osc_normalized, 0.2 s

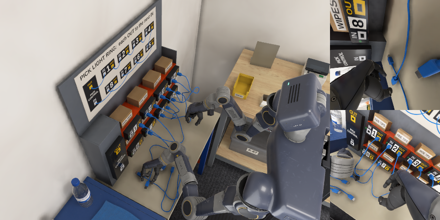R 438 -168 228, -1 16 -99, 99 11 0, 16, tips 15 25 124, 15 68 125, 6 44 74, -10 40 66, -21 39 60. L 535 151 39, -10 70 -71, -99 -15 -1, 22, tips 15 -21 124, 15 -73 126, 6 -43 74, -10 -40 66, -21 -39 59. Base. Camera 194 637 1280, 30 -58 -76, -89 -46 1

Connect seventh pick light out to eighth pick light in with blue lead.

[0.000, 0.000, 0.000, 0.000, 0.000, 0.000, 0.67, 0.000, 0.000, 0.000, 0.000, 0.000, 0.000, 0.000, 0.000, 0.000, 0.000, 0.000, 0.000, 0.000, 0.000, 0.000, 0.003, 0.003, -0.041, 0.000, 0.000, 0.000, 0.64, -0.001, -0.026, 0.000, -0.002, 0.039, -0.001, 0.000, 0.000, 0.000, 0.000, 0.000, 0.000, 0.000, 0.000, 0.000, 0.000, 0.000, 0.000]
